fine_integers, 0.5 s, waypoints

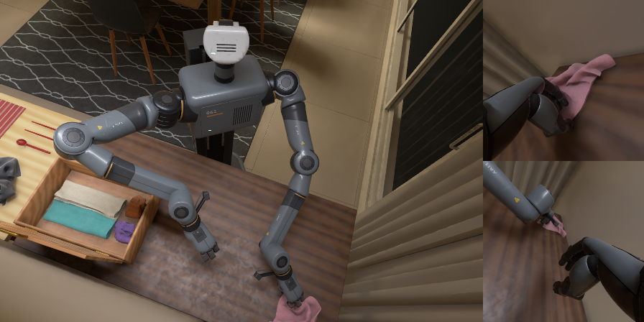R 503 -192 995, 1 0 -100, 94 33 1, 34, tips 16 22 123, 26 72 124, 6 72 124, -15 72 121. L 752 53 821, 15 5 -99, -94 -29 -16, 27, tips 17 -25 124, 25 -68 125, 6 -69 124, -15 -69 121. Base. Camera 721 -223 2074, -41 21 -89, 31 95 8
50311,-19190,99464,18125,25570,22,3364,1649,2164,12336,2581,7193,12444,560,7163,12442,-1481,7193,12129,75161,5285,82103,-24263,17828,-1374,2716,1704,-2482,12362,2545,-6824,12470,560,-6871,12431,-1452,-6870,12133,0,0,0

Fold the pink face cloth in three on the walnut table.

50367,-19177,99423,18128,25576,14,3345,1656,2140,12338,2624,7196,12443,560,7170,12438,-1527,7195,12127,75492,5350,81752,-24192,17770,-1462,526,1806,-4415,11862,2438,-5750,12259,560,-6380,12319,-1352,-6270,12133,-1,0,4
